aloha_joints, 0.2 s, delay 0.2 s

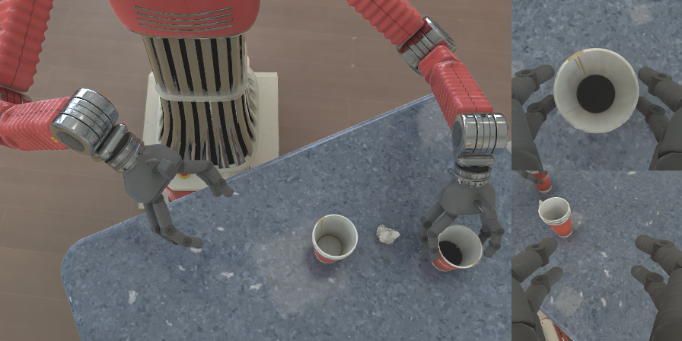R joints 76 16 -45 101 65 -78 96, 600 72 988, 37 68 -63, 88 -48 0, 79, tips 18 -48 147, 18 48 147, -18 47 147, -18 -48 147. L joints 32 51 5 98 48 -85 97, 607 535 830, 60 4 -80, 7 -100 0, 86, tips 18 50 147, 18 -52 147, -18 -52 147, -18 52 147. Torso joints 291. Camera 870 148 1798, -40 1 -92, 0 100 1
[0.559, 0.890, 0.090, 1.716, 0.843, -1.478, 1.689, 0.68, 0.018, 0.050, 0.147, 0.018, -0.052, 0.147, -0.018, -0.052, 0.147, -0.018, 0.052, 0.147, 1.334, 0.288, -0.793, 1.766, 1.128, -1.363, 1.671, 0.63, 0.018, -0.048, 0.147, 0.018, 0.048, 0.147, -0.018, 0.047, 0.147, -0.018, -0.048, 0.147, 0.291]

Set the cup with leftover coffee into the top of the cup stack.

[0.558, 0.888, 0.088, 1.713, 0.840, -1.474, 1.688, 0.61, 0.018, 0.046, 0.147, 0.018, -0.046, 0.147, -0.018, -0.046, 0.147, -0.018, 0.046, 0.147, 1.334, 0.288, -0.793, 1.766, 1.128, -1.362, 1.671, 0.64, 0.018, -0.048, 0.147, 0.018, 0.048, 0.147, -0.018, 0.047, 0.147, -0.018, -0.048, 0.147, 0.291]
